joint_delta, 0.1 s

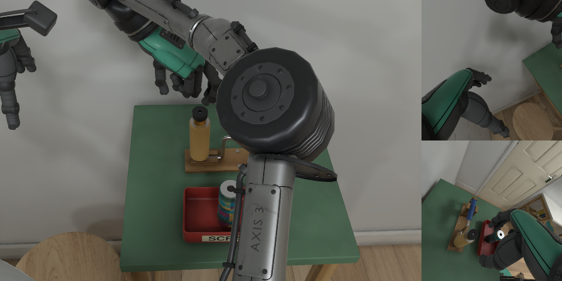R joints 133 21 -123 66 102 -115 140, 577 -235 223, 0 0 -100, -33 -94 0, 59, tips 15 10 124, 24 84 125, 6 84 125, -10 41 66, -21 39 59. L joints 118 25 -76 99 73 -98 71, 522 7 295, 0 0 -100, -100 0 0, 96, tips 15 12 123, 21 -106 124, 4 -106 125, -13 -107 122, -28 -104 102. Torso joints 184. Base. Camera 47 -195 708, 65 -11 -75, -13 -99 3

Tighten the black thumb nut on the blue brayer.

R539511521558475508430501t499500500i500500500m500500500r500500499l500500500 L498499499499499502500500
